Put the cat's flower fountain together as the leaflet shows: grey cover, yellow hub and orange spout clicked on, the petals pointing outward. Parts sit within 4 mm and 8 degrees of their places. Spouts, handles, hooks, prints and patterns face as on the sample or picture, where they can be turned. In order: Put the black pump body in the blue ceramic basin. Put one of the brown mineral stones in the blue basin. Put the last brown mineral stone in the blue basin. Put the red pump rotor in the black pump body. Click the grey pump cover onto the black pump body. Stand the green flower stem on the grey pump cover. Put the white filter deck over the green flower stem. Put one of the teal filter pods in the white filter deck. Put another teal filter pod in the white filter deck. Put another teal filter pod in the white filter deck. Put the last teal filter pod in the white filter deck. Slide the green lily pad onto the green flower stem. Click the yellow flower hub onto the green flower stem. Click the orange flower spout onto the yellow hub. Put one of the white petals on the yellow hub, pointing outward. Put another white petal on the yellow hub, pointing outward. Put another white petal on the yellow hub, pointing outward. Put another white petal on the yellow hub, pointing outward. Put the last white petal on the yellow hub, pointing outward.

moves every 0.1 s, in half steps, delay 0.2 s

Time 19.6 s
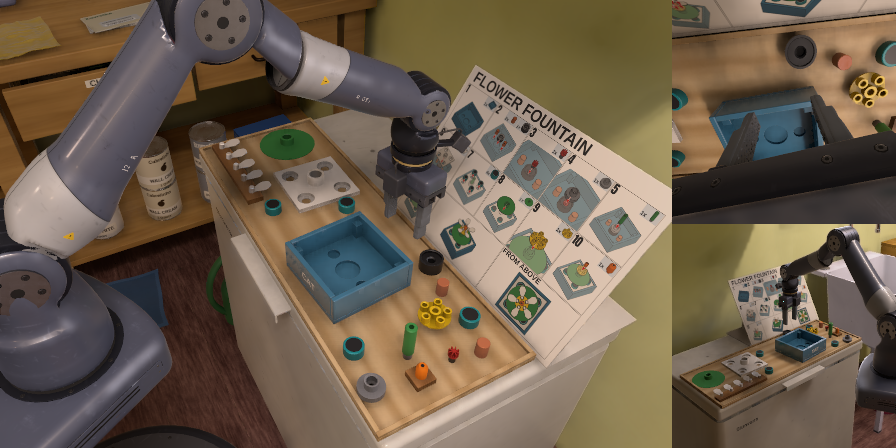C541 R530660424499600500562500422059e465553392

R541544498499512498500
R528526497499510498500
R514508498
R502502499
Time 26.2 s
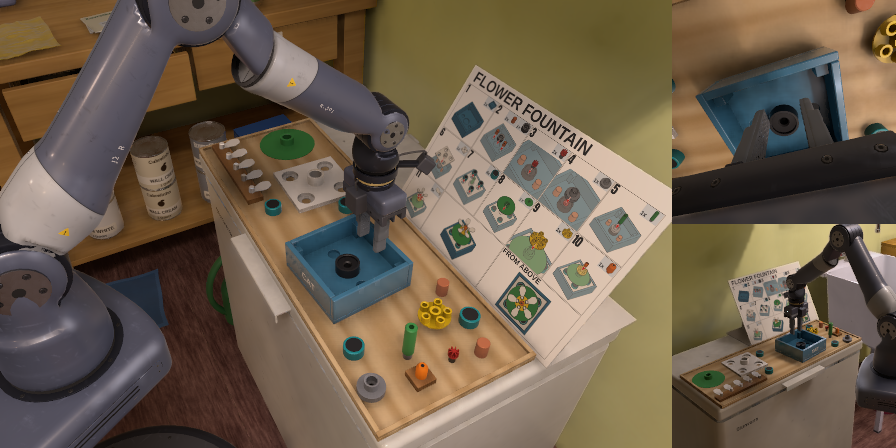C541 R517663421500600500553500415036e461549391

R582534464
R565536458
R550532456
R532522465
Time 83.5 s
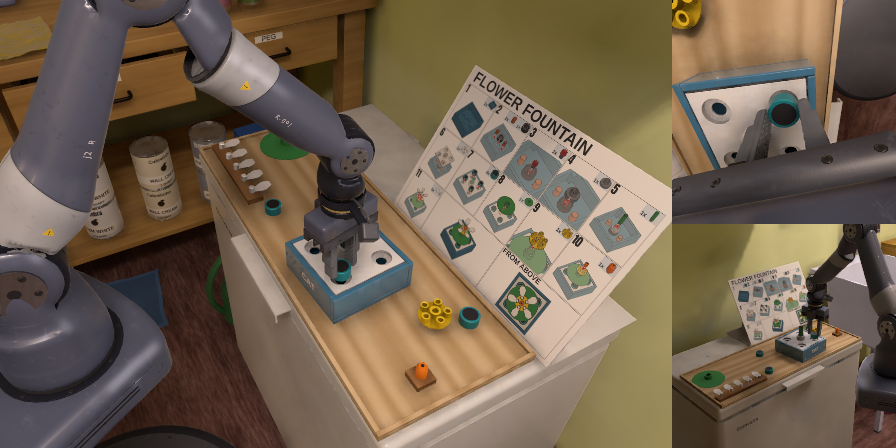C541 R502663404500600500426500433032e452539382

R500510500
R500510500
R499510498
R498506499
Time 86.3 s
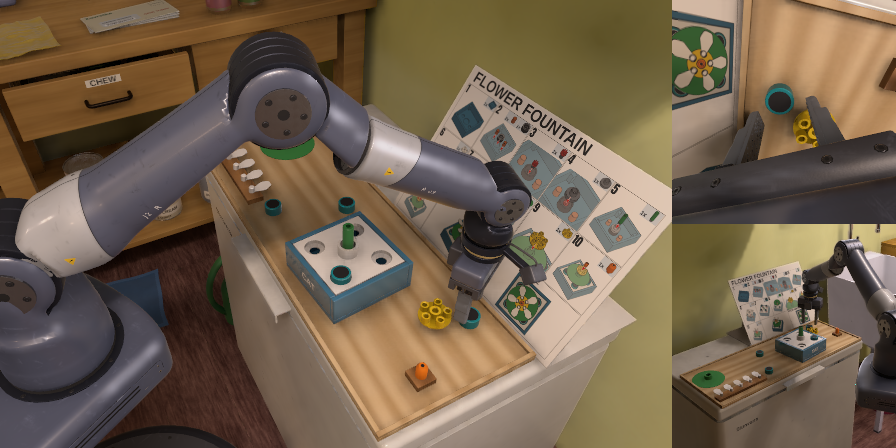C541 R554675392500600500445500417049e483570378

hold
hold
hold
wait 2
R498496501
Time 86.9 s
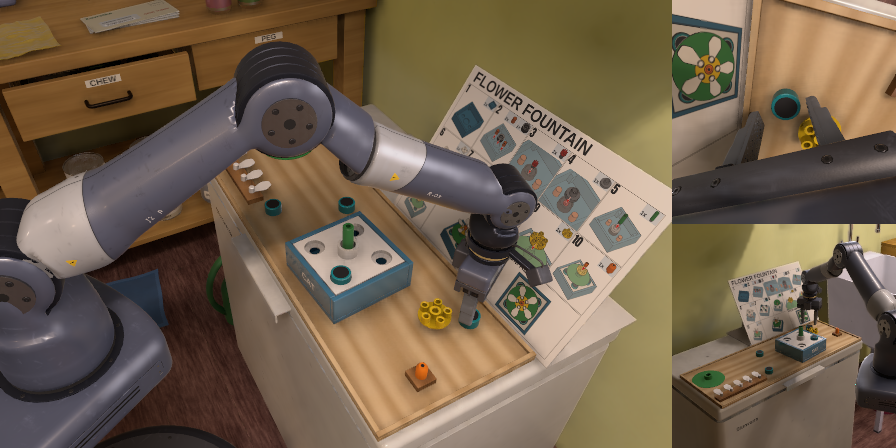C541 R555675392499600500445500416049e484572378

hold
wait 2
R497510497
R495520495
R497522497
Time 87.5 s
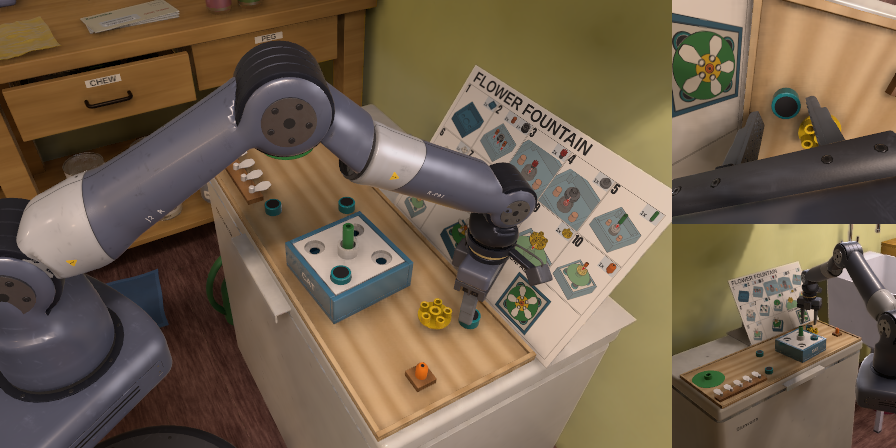C541 R555675393499600500445500416049e484572378

R498516499499498498478
hold
R498500501500500500500
hold
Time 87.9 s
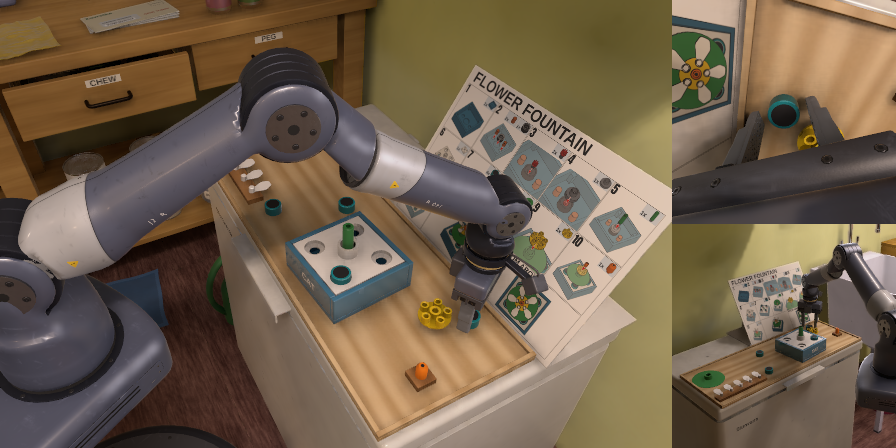C541 R554680392500600500446500416044e485574378

hold
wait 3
R498476501
R491450504
R473436522
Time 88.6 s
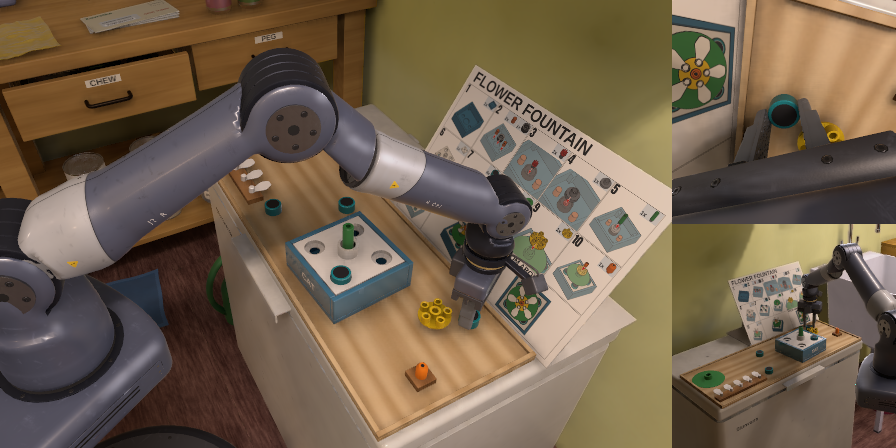C541 R554679392500600500446500416032e485574378

R451436540
R433448553
R422464558
R420480556
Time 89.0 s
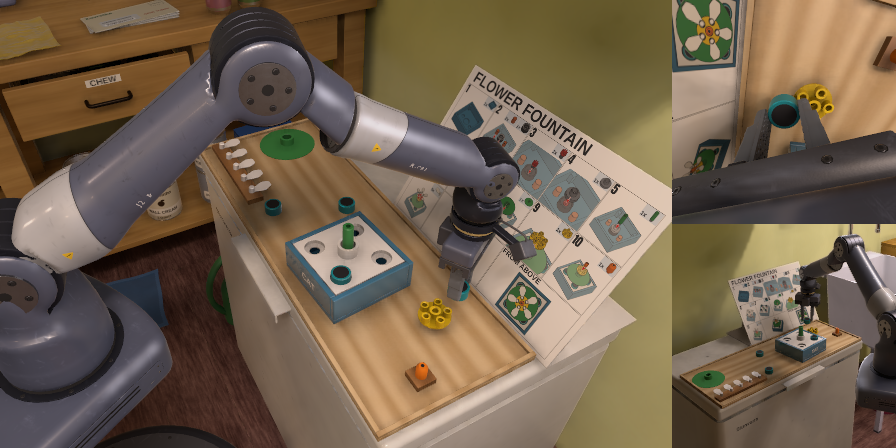C541 R547666398500600500446500416032e479564380

R417488555
R419494546
R431498535
R448502522
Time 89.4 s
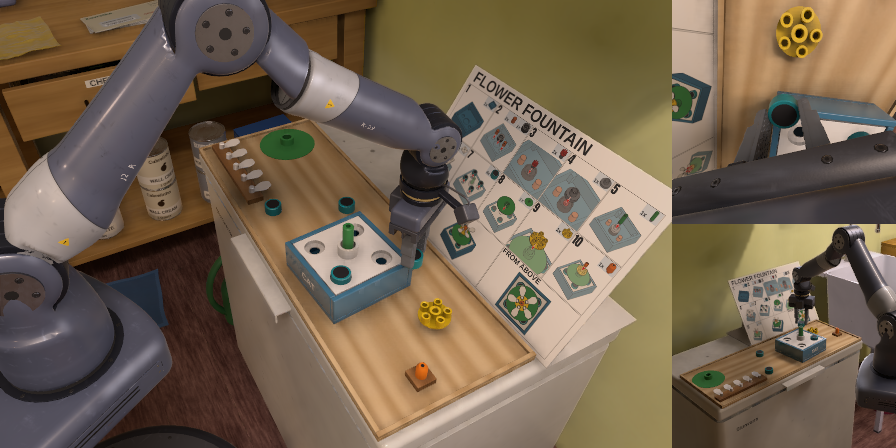C541 R529663411500600500446500416032e468553386

R464502514
R483500507
hold
R499500498
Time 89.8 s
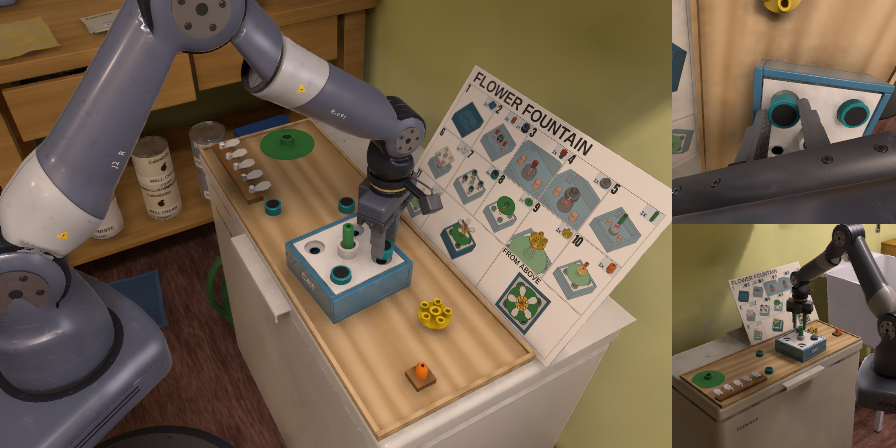C541 R519663416500600500446500416032e462549388

hold
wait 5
R501504498
R501510498
R499512498
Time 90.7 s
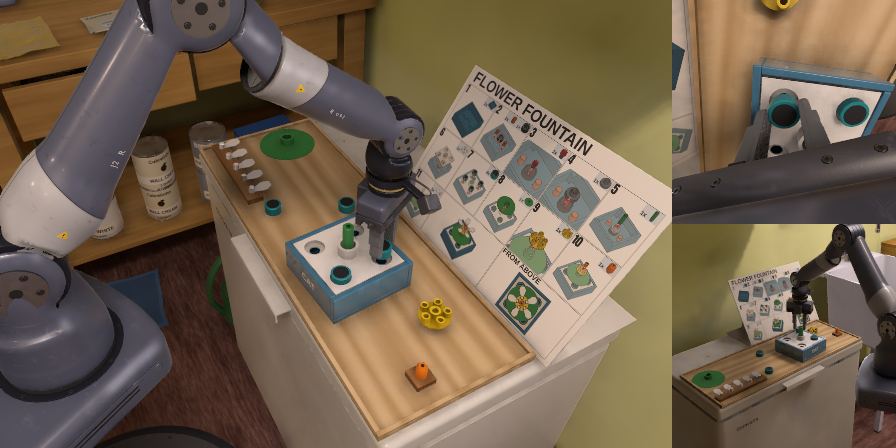C541 R519663416500600500446500416032e462548388

R498510499
R499510498
R500508500
R500506500
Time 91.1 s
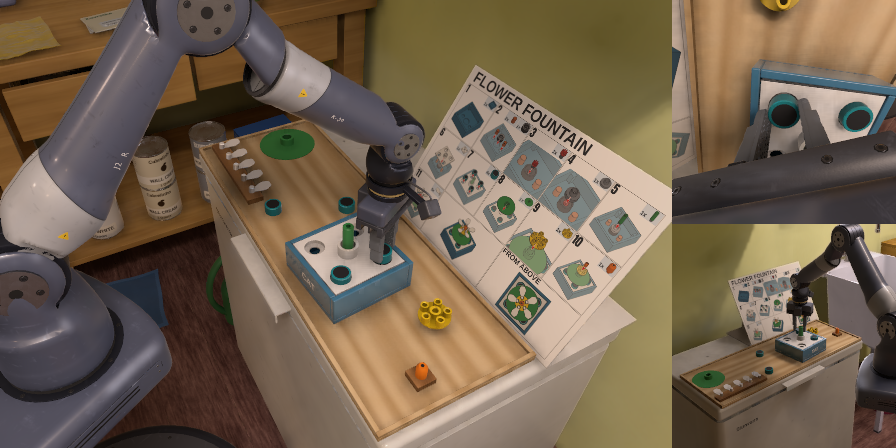C541 R519666415500600500446500416032e463550389

R498504499
hold
hold
hold
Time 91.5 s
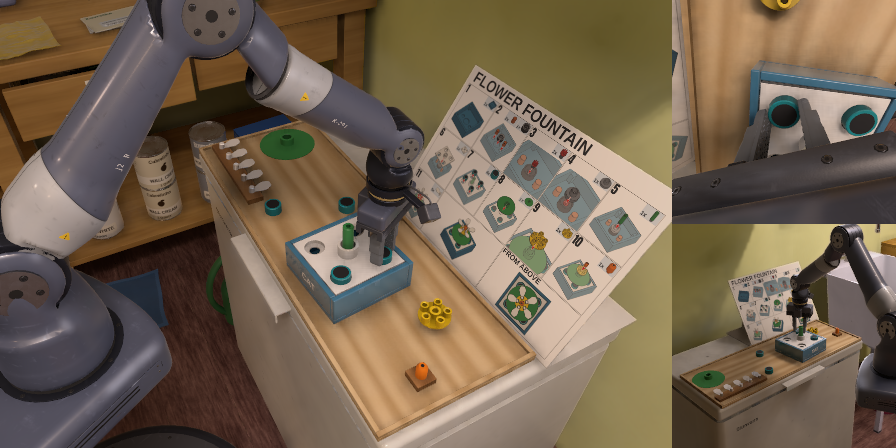C541 R520667415500600500446500416032e464551389

R500500500500500500510
R500500500500500500508
hold
R498496499
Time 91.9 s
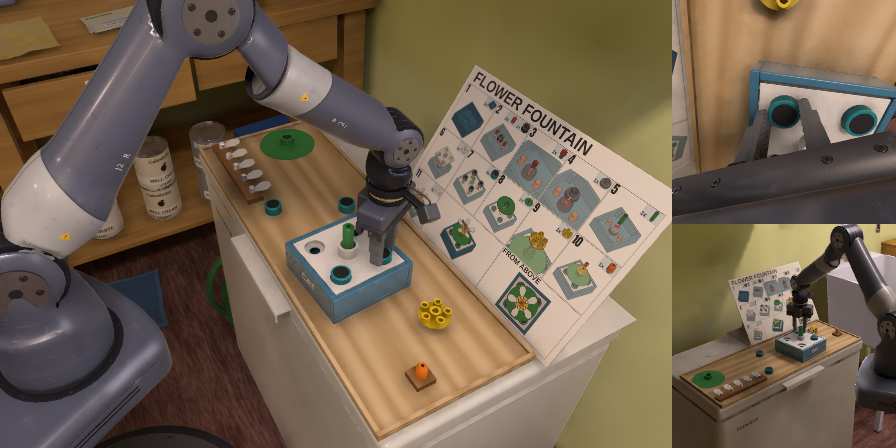C541 R520667415500600500446500416038e464551389

R498492499
R501482502
R508460521
R511444543
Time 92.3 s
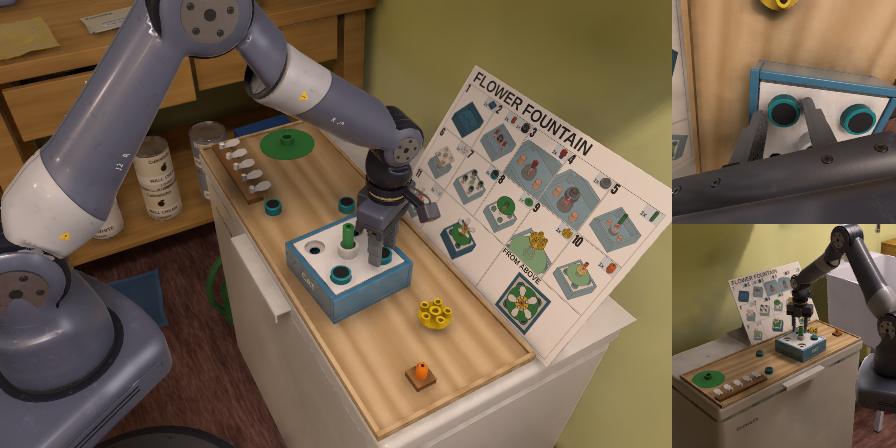C541 R519666415500600500446500416040e464550389

R495458574
R476486597500502500509
R464510607
R459528602
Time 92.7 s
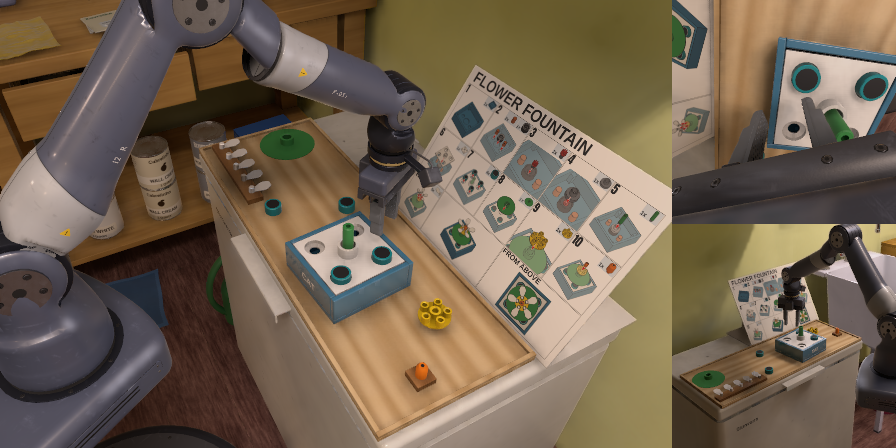C541 R519658428500600500446500416041e461549392

R460538598
R460546593
R466548581
R470548568
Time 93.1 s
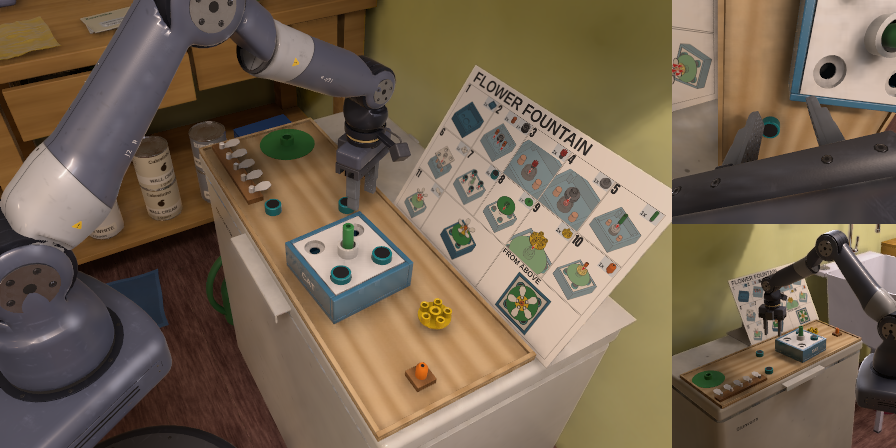C541 R511664451500600499445499416049e459555405

R483538546
R491528527
R497514511
hold
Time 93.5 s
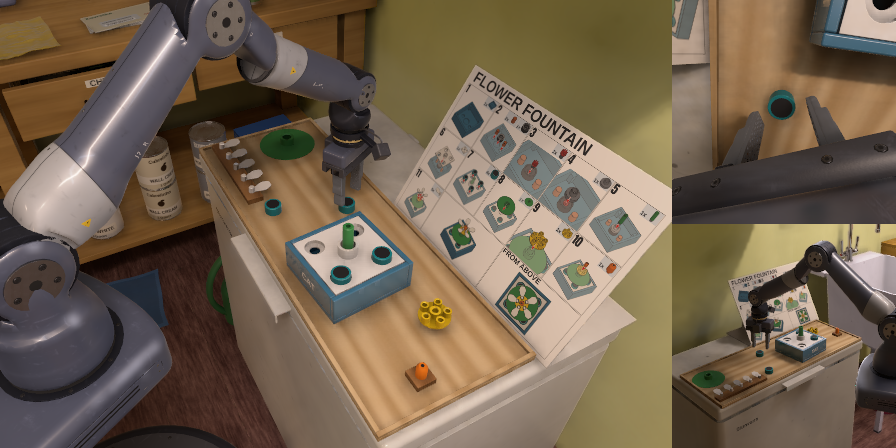C541 R506674464500600499445499416049e458564415

hold
hold
R501512496
R501524496
R499524498500498500500
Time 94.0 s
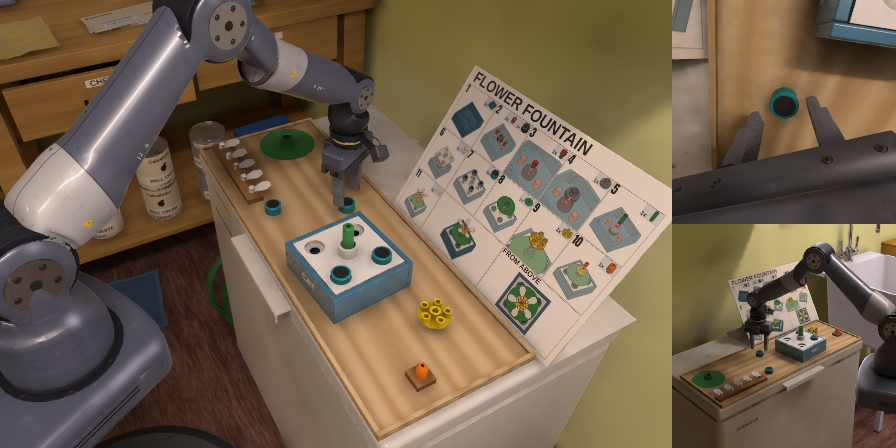C541 R506675465500600500445500416049e458565416

R500514500502498499478
R499508498
hold
hold
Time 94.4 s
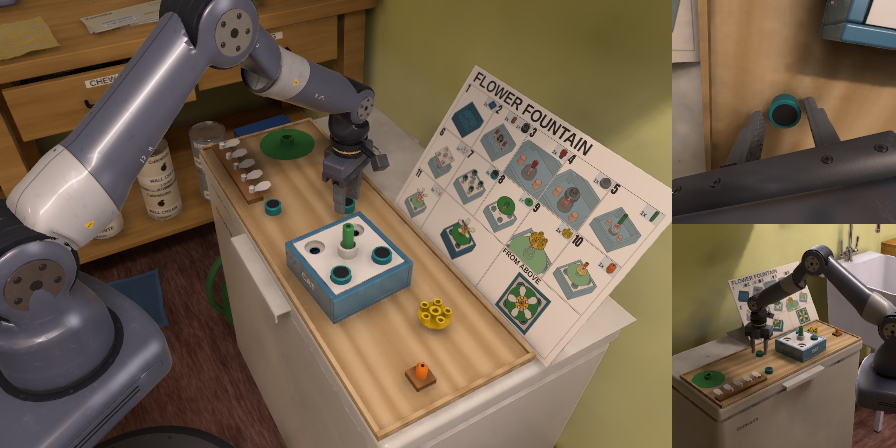C541 R506680465500600501446500416040e460568417

hold
R498472494500504500500
R499446488500506500500
R502426467499508498500
R505424441498510501500
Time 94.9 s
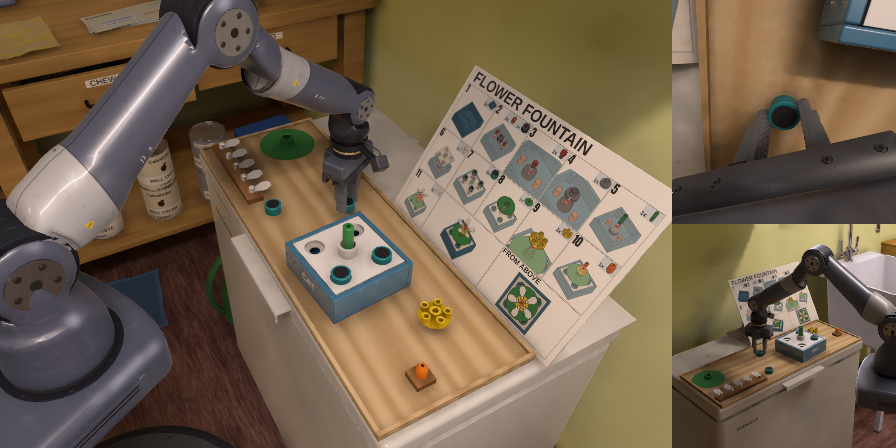C541 R506679464500600500445500416032e459567417

R507436416500512500500
R507460403500510500500
R506484403500510500500
R505504418498510501500
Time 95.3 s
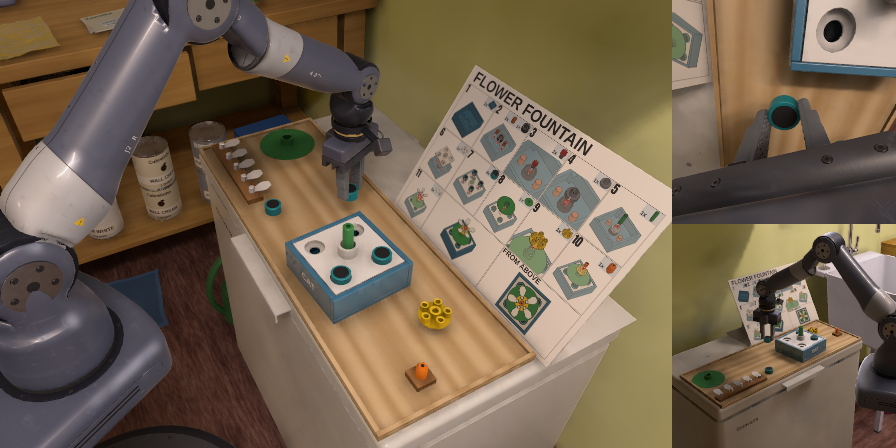C541 R507664453500600501439501421032e456554407

R503512441498510501500
R503512464500508500500
R501508481
hold
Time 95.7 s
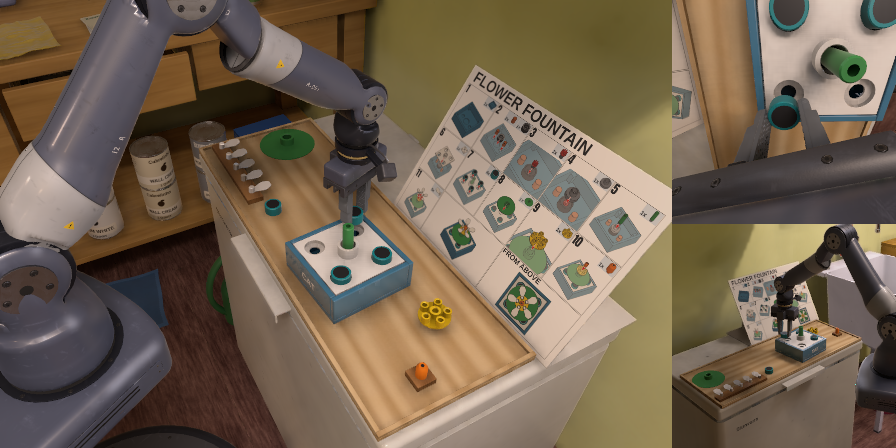C541 R508663435500600500433500426032e456548398

hold
hold
R498504501
R498508501
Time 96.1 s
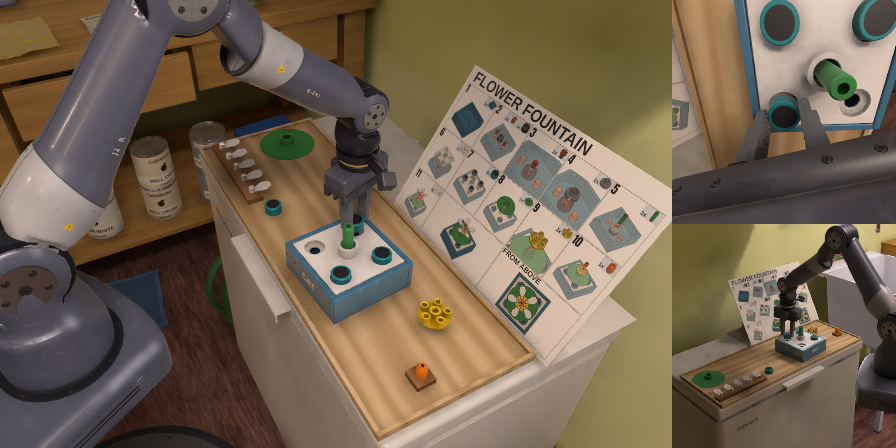C541 R508664433500600500432500427032e457548397

R500510500
R500510500
R499510498
R498508499
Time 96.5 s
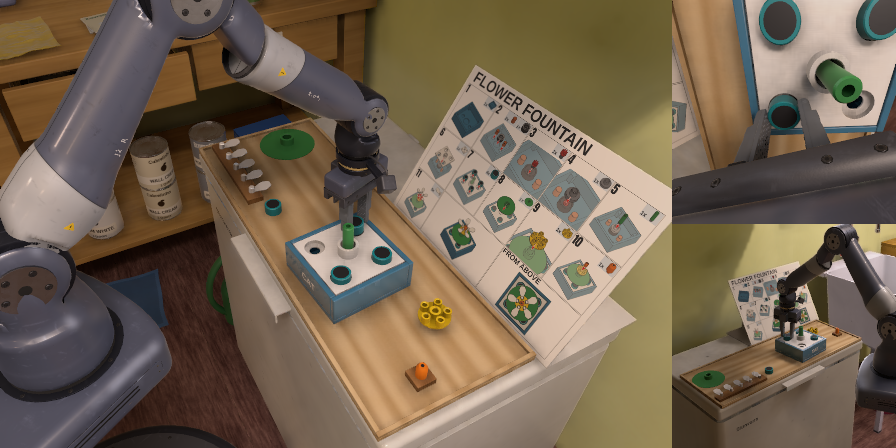C541 R508666433500600500432500427032e457549398

R499506498
hold
R499500498
hold
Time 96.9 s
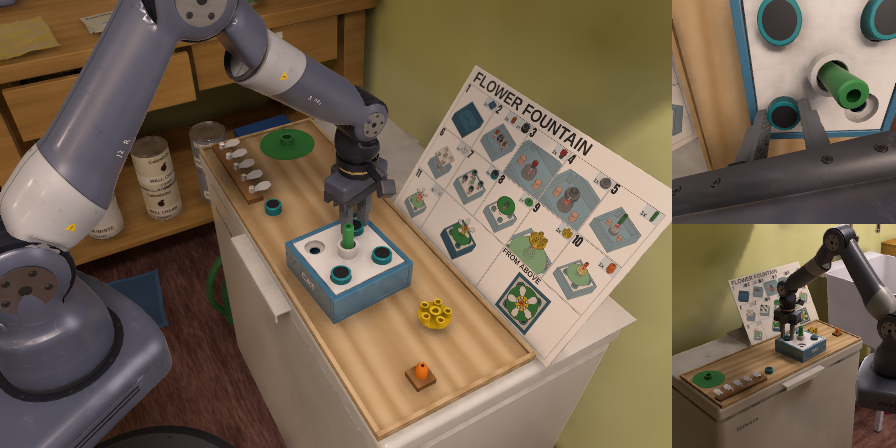C541 R508668433500600500432500427032e458550398

hold
R498500501500500500510
R498500501500500500508
hold
R499496498
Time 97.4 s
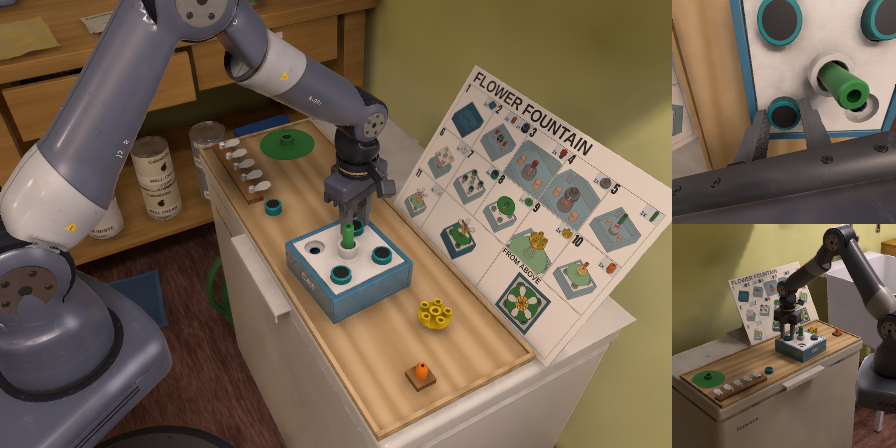C541 R508668433500600500432500427038e458550398

R499490498
R498482501
R484462510
R467450523
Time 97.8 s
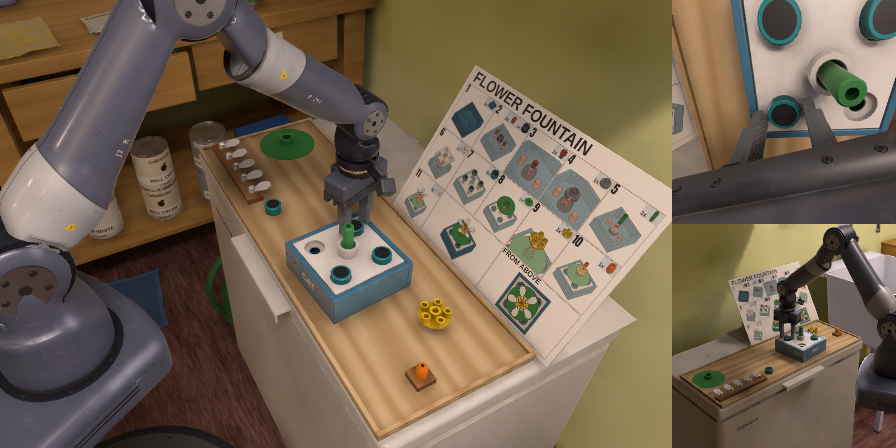C541 R508667433500600500432500427040e458550398

R444474540
R426506555500500500509
R419528561
R420538558
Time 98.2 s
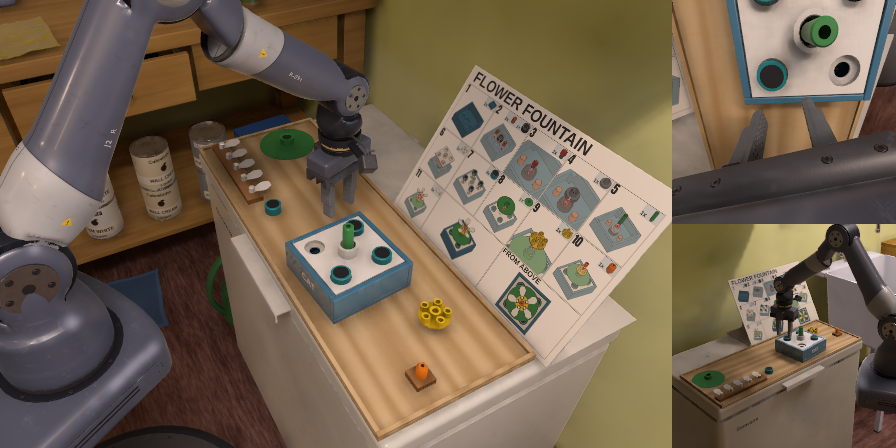C541 R499661440500600500432500427041e451545398

R422544556
R426542555
R431536551
R439528545
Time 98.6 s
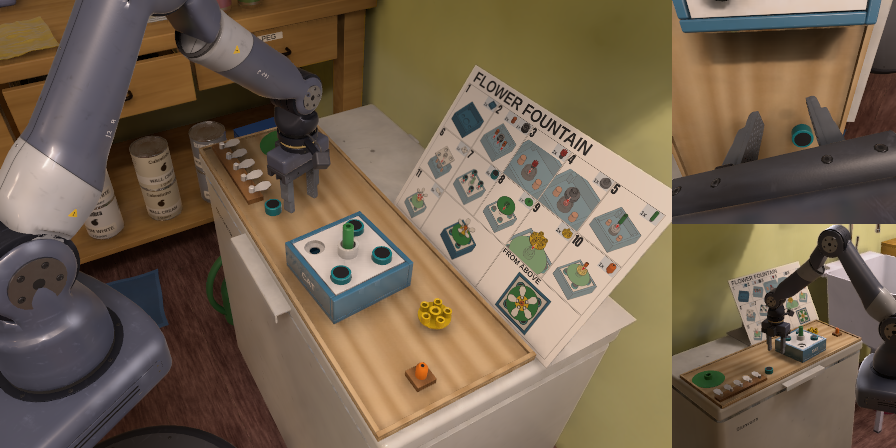C541 R481669453500600500432500427049e445547408

R455516533
R470508520
R486502510
hold
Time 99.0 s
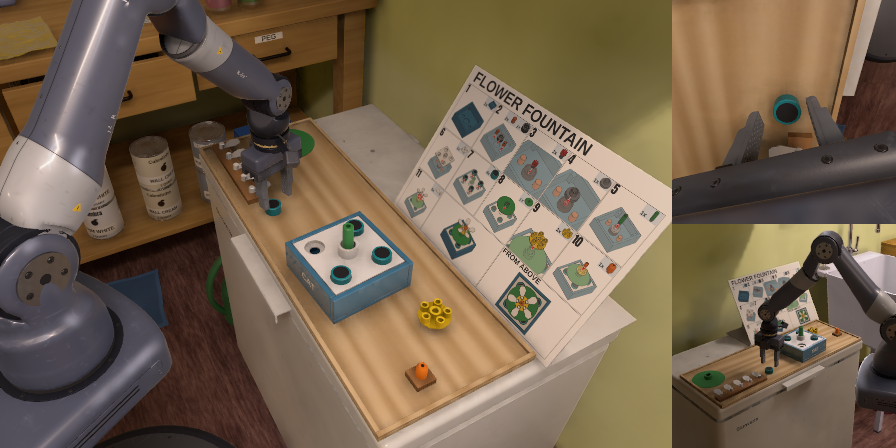C541 R470675462500600500432500427049e440551416

R499498498
hold
R499500498
R499512498
R499524498
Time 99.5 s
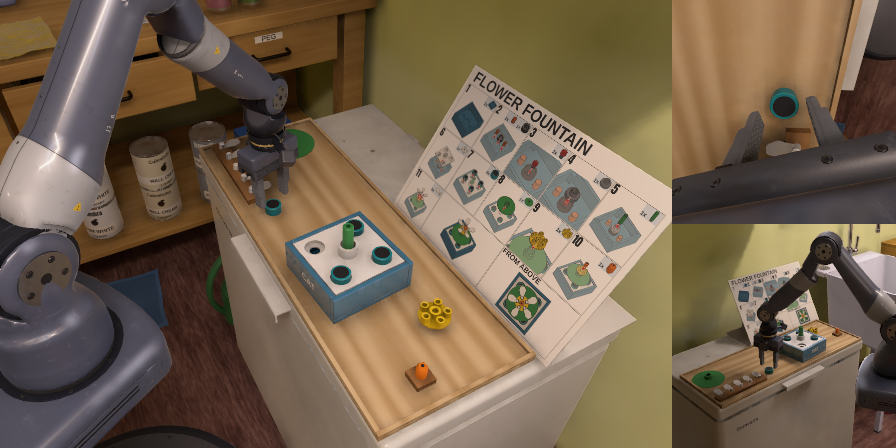C541 R469675463500600500432500427049e440551417

R499524498
R499516498500500500478
R499508498
hold
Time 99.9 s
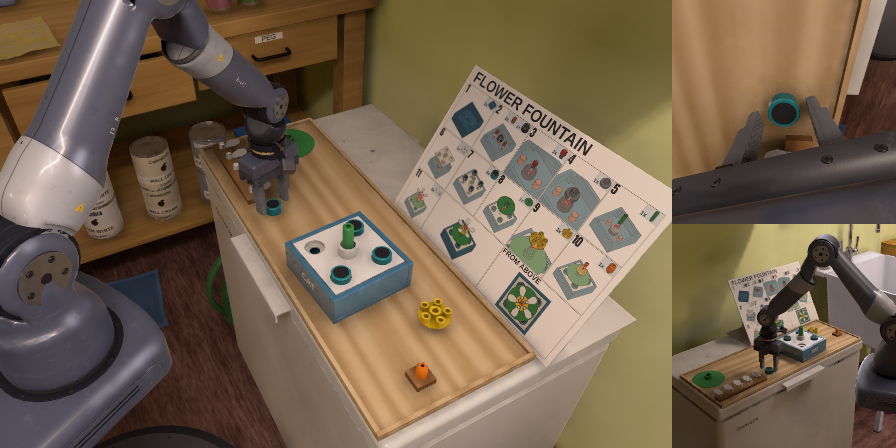C541 R468680463500600500432500427049e441554419

hold
hold
R503472495
R505444488
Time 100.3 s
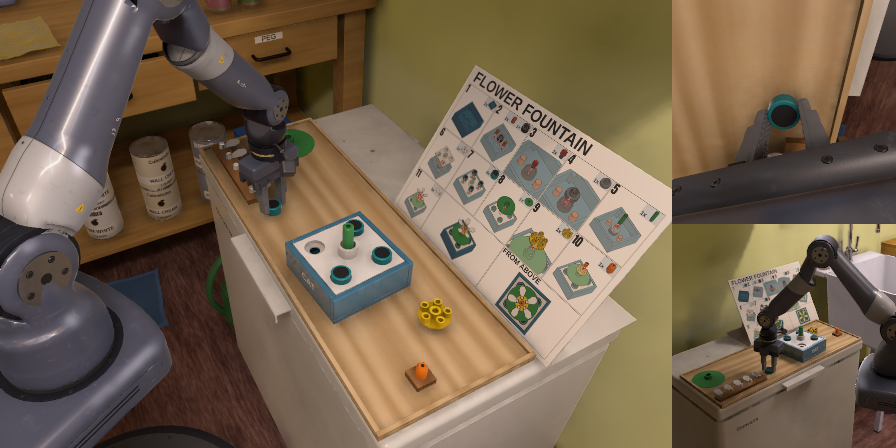C541 R468680463500600500432500427032e441554419

R516428465
R530426440
R543444420
R550466406
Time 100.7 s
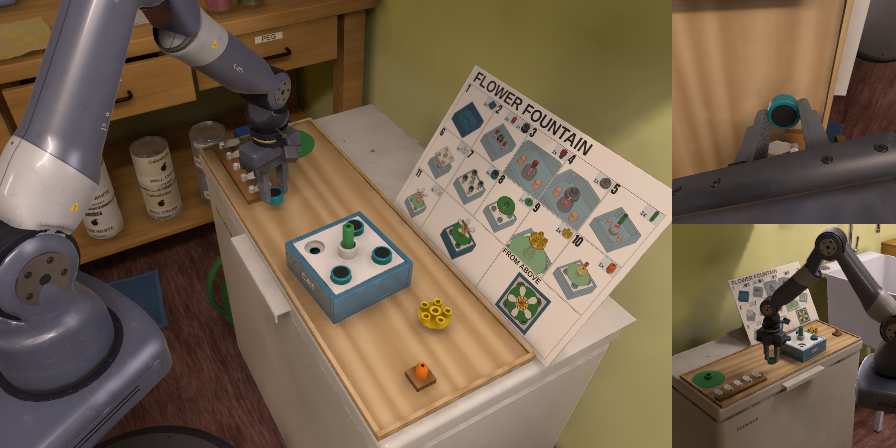C541 R471668458500600501432501427032e439548413

R552488399
R552500399
R546506409
R542508423
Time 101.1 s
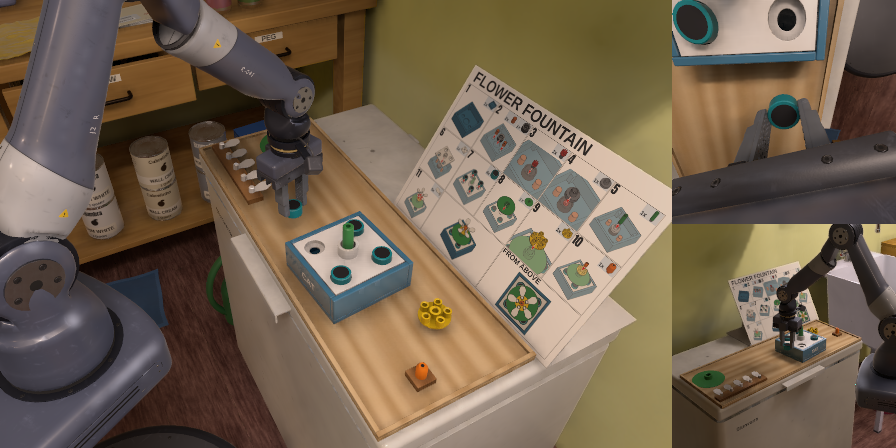C541 R482662438500600501432500427032e442540400

R530506442
R519502462
R508500481
hold
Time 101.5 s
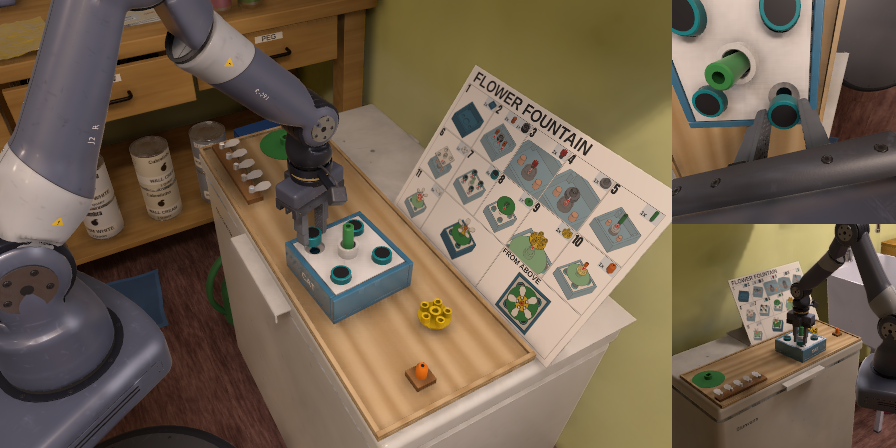C541 R490664423500600500432500427032e447539392

R500500500
hold
hold
hold
R500502500
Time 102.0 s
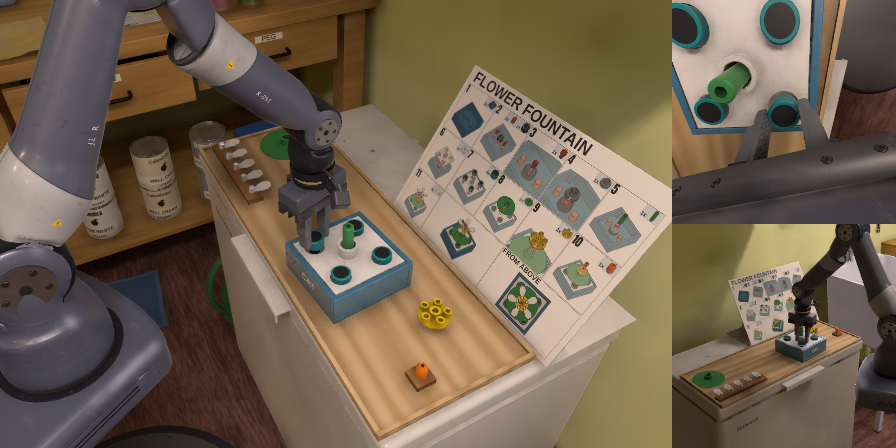C541 R491664422500600500432500427032e447539391

R498508501
R498510501
R499510498
R499510498
R499508498
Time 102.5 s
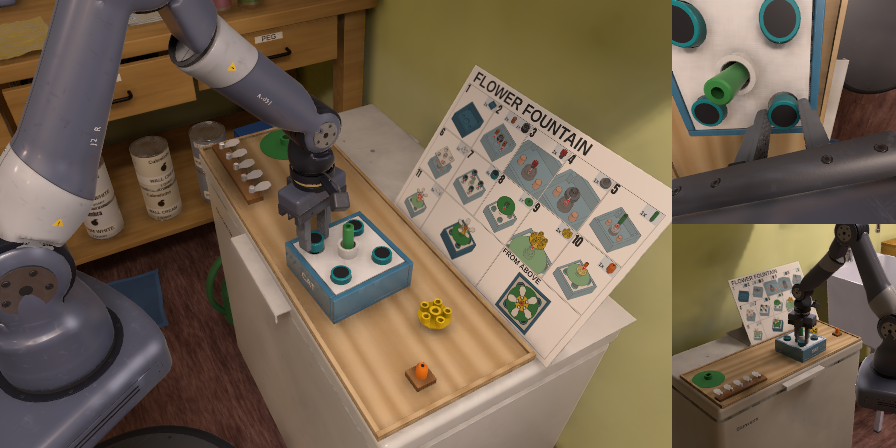C541 R491666422500600500432500427032e448540392

R500506500
R500504500
hold
hold
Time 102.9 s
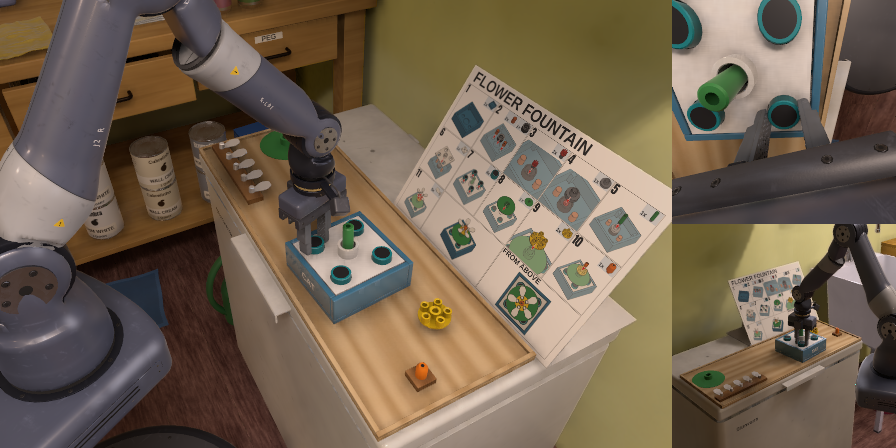C541 R491668422500600500432500427032e449541393

R499500498500500500510
R499500498500500500508
hold
R499498498
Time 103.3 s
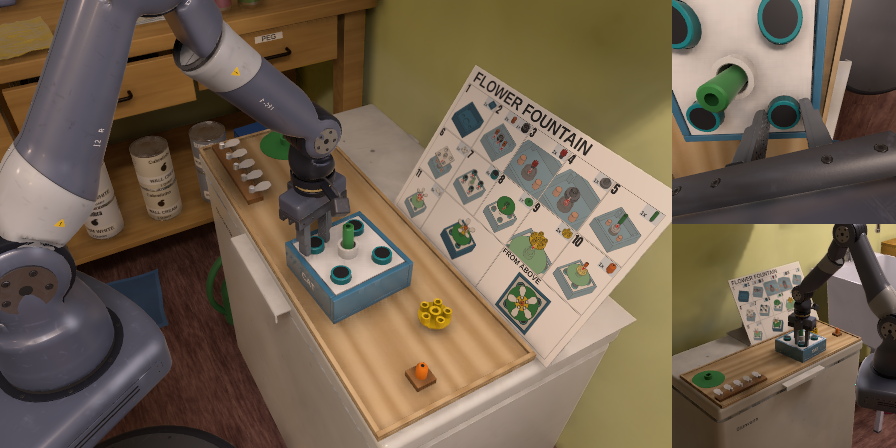C541 R491668422500600500432500427040e449541393

R498490499
R497482503
R486468516499494498500
R474460536497488497500
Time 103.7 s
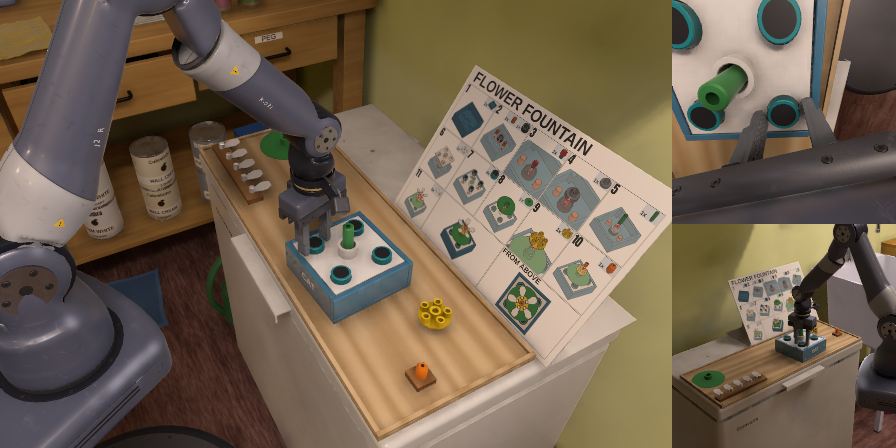C541 R491667422500600500432500427040e449541392

R470474566495482495500
R473496592495476495500
R474508606497474495500
R475512608497476495500
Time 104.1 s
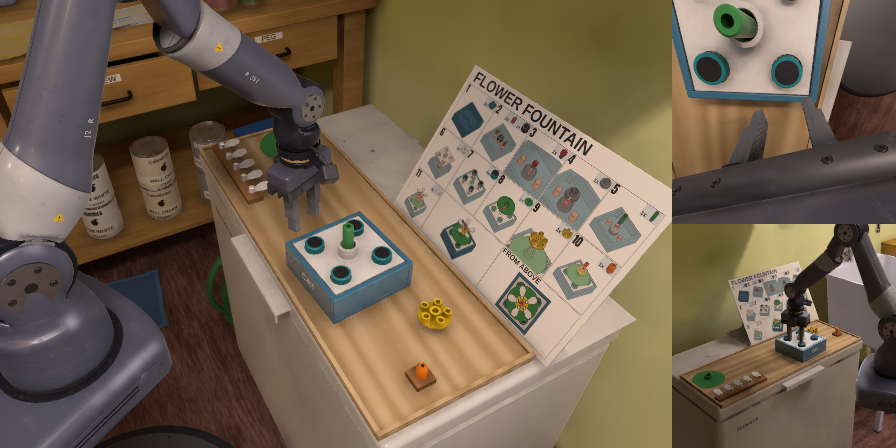C541 R485661433503600497440500420040e443539395

R478516605498476492500
R480518605498476492507
R482518604498476494500
R482518606498476494500
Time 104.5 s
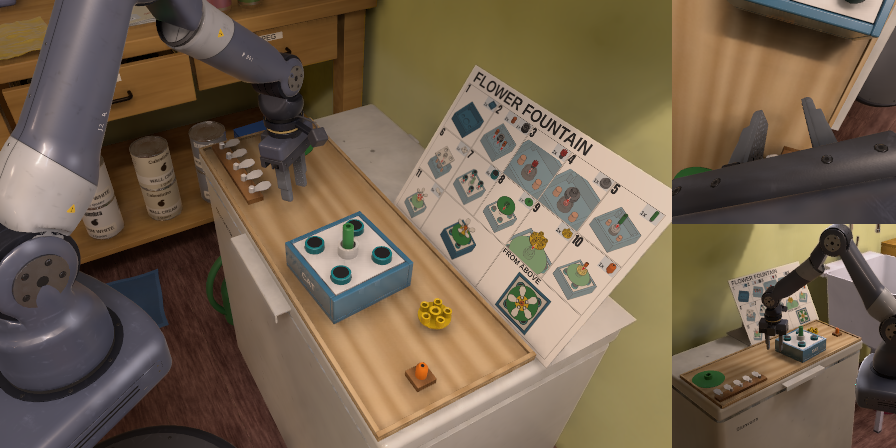C541 R480664457509599495456500410040e440545409

R482520606498476492500
R482520606500474492500
R483518608500474492500
R484518605500476492500
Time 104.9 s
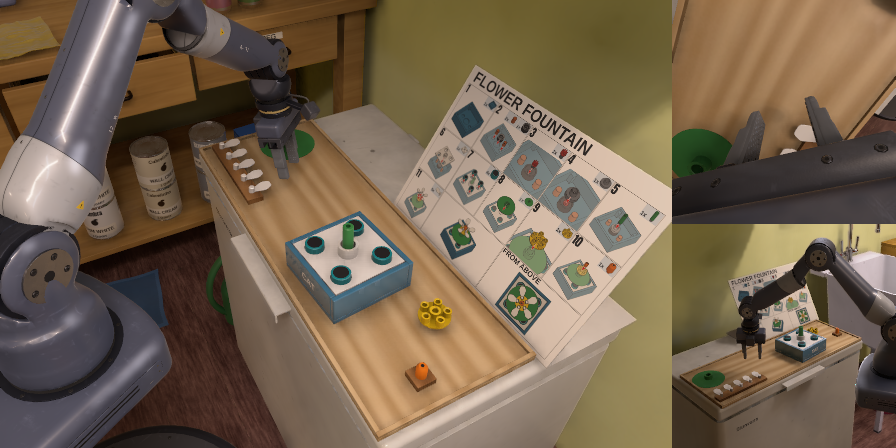C541 R476669481515599495474499403047e438556423

R485518607500476492500
R486514605500476494500
R489510598502476493500
R493506584502476491500
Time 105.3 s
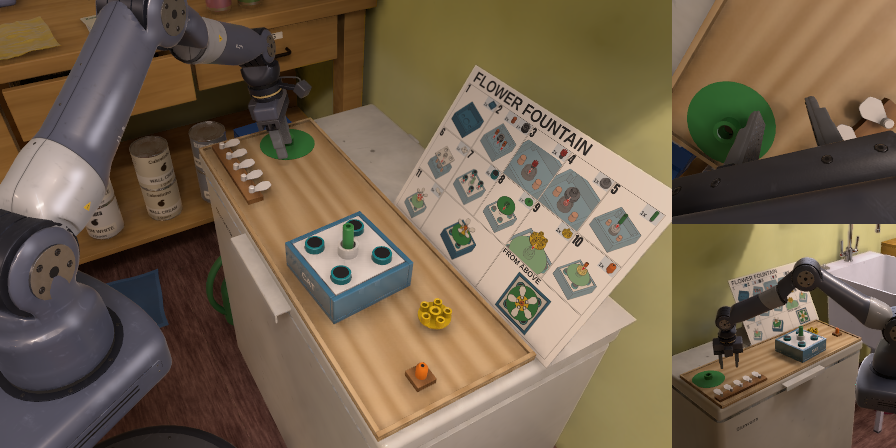C541 R472673505521598498492499400047e434571436

R495502561502478493500
R498500538503484495500
R501496518501490496500
hold
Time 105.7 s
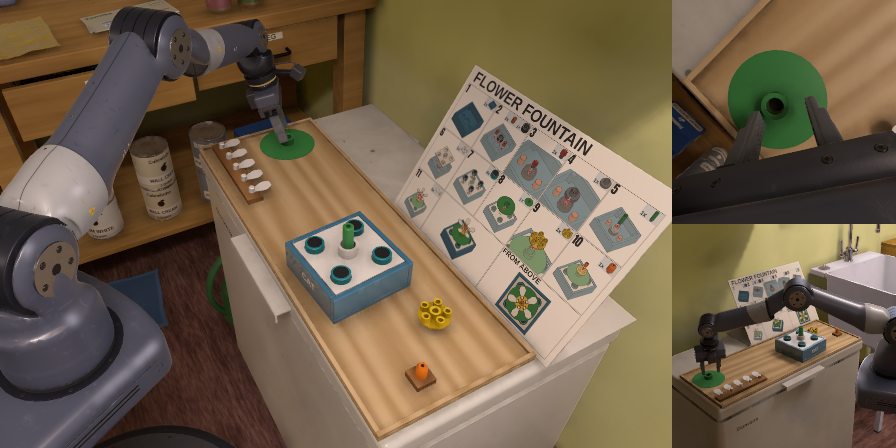C541 R470674522526596502509500400047e431587444

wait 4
R501498498
hold
hold
R501498498
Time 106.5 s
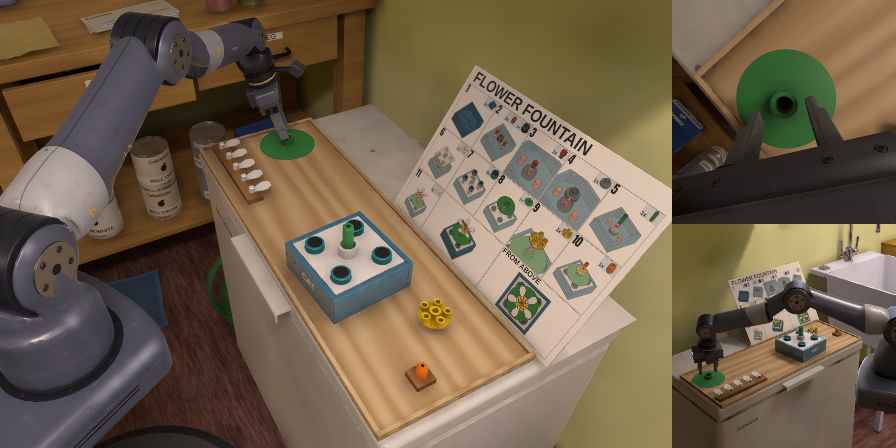C541 R471674523528596503512499401047e431589445

hold
R501500498
R505514497
R510526497
R510526497
R506518498502498501477
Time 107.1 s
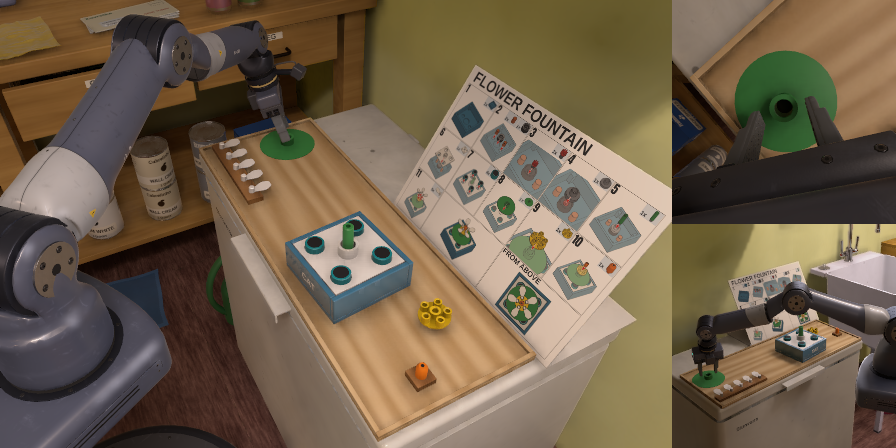C541 R471677523528596503512499401047e431590445

R504508499
R501500498500500500500
hold
hold
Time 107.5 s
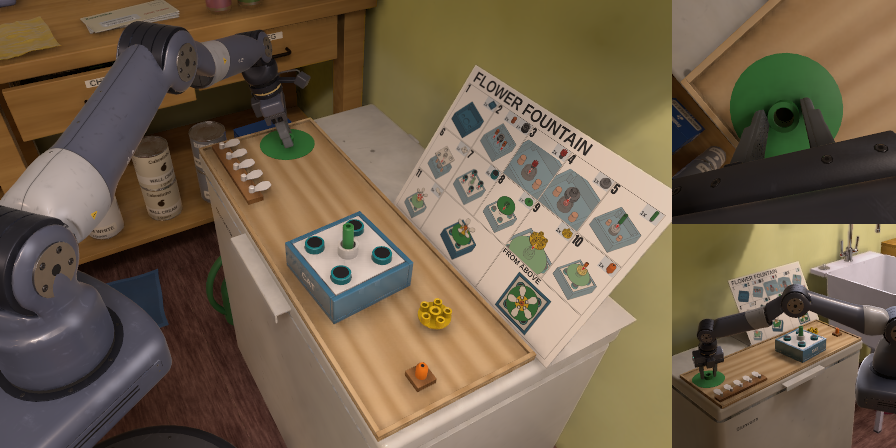C541 R473680523527596504513500401033e432593446

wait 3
R501488498
R502478491
R513474462
R522474426500498500500
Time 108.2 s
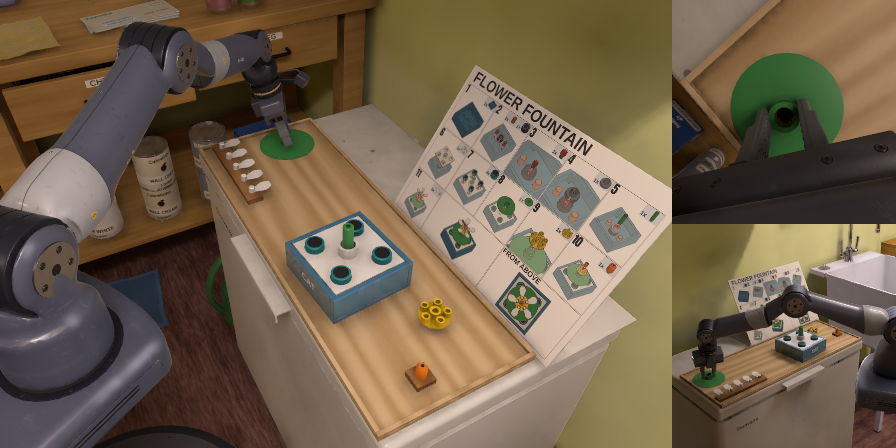C541 R473679523527596503513500401031e432593446

R528464404
R532460394500496500500
R534458392500494500500
R532458392499494502500
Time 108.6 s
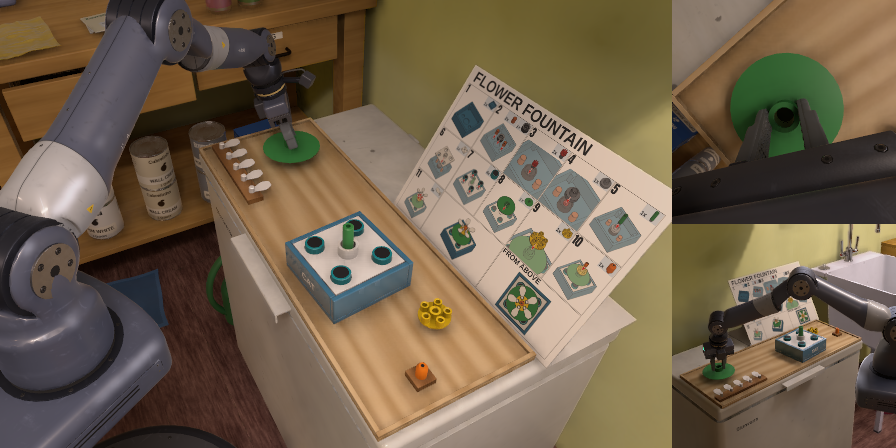C541 R477673510527596504514500401031e434575438

R532458394499496502500
R534458392498496501500
R532460394498496501500
R532460392500496500500
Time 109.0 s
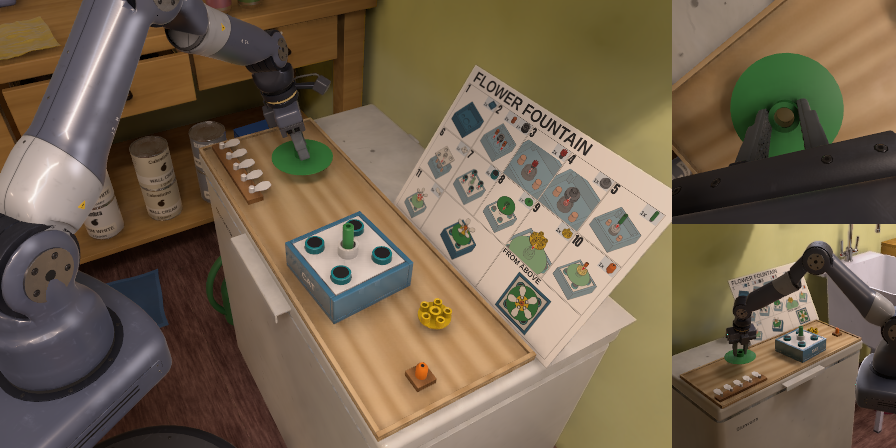C541 R484664487527596505518501402031e437556423

R532460392500496500500
R534462392498496501500
R534466394498496501500
R534468392500496500500
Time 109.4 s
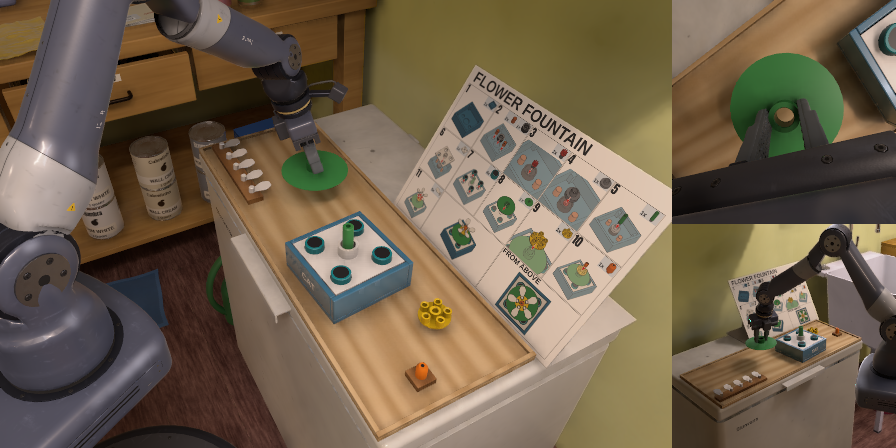C541 R492656463526596507521501402031e438544408

R533474390500494500500
R534480392498494501500
R529488399498496501500
R525496415498496501500
